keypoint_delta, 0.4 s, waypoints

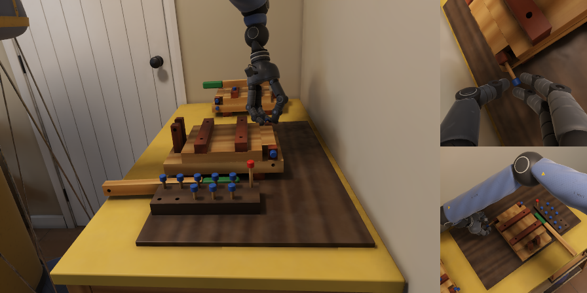R 132 301 882, 8 91 -41, -74 33 59, 12, tips 0 -19 176, 15 22 179, -15 9 175. Base. Camera 394, -3 40 92, 100 8 0

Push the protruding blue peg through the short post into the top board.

R494469506574482474442526547t500459501i500538499m500547504 B500500500
